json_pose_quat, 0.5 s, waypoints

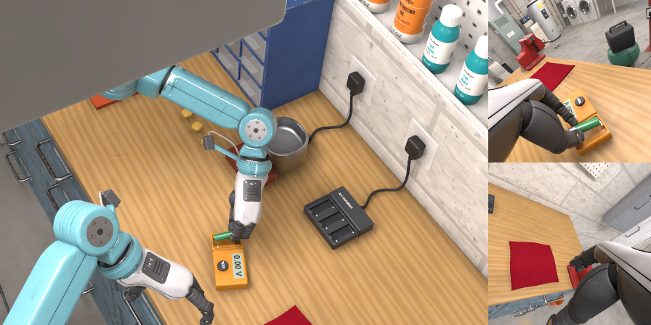R 551 -35 276, 0 0 -100, 100 0 0, 96, tips 15 -12 123, 21 106 124, 4 106 125. L 591 258 52, -18 -8 -98, -37 93 -1, 2, tips 15 -33 124, 16 -56 126, 6 -45 63. Camera 739 -587 1391, -10 60 -79, 97 23 5
{"right": {"position": [0.551, -0.035, 0.276], "rotation": [0.000, 0.707, 0.707, 0.000], "gripper": 0.096, "thumb": [0.015, -0.012, 0.123], "index": [0.021, 0.106, 0.124], "middle": [0.004, 0.106, 0.125]}, "left": {"position": [0.591, 0.258, 0.052], "rotation": [0.095, 0.187, -0.978, 0.023], "gripper": 0.002, "thumb": [0.015, -0.033, 0.124], "index": [0.016, -0.056, 0.126], "middle": [0.006, -0.045, 0.063]}}

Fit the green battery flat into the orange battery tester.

{"left": {"position": [0.592, 0.259, 0.043], "rotation": [0.122, 0.183, -0.975, 0.022], "gripper": 0.000, "thumb": [0.018, -0.044, 0.121], "index": [0.017, -0.046, 0.122]}}
